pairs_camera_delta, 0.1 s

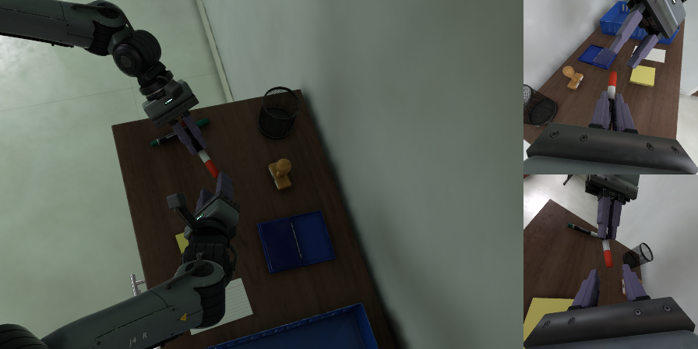R -87 26 1047, 1 -57 82, 69 -59 -42, 42. L -130 -59 1090, 48 79 38, -83 55 -10, 13. Camera 1106, 13 -39 -91

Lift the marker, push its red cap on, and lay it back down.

R: position x=+10 y=+39 z=-27 rotation rx=+0.1 ry=+0.0 rz=-0.1 | L: position x=+1 y=+19 z=+17 rotation rx=-1.7 ry=-5.5 rz=-5.0 grip=-13
